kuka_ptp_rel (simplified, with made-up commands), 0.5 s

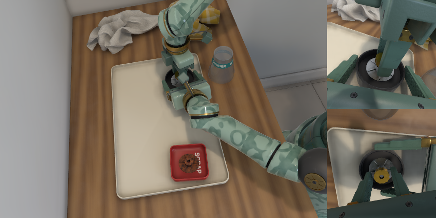R joints 79 16 -88 64 103 -94 48, 566 -104 53, 0 0 -100, -50 87 0, 37. L joints 40 3 -45 61 -107 40 -77, 564 -98 35, 35 -86 -38, -93 -38 0, 94. Torso joints 322. Base. Camera 507 468 766, 12 -52 -84, -99 -7 -9

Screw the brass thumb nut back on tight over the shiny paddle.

R: PTP_REL {A1 -1.53, A2 -0.16, A3 3.06, A4 -0.08, A5 -1.37, A6 -2.39, A7 -57.62}
L: PTP_REL {A1 0.01, A2 0.06, A3 -0.04, A4 0.17, A5 -0.13, A6 0.00, A7 0.21}
L: GRIP(83.2)
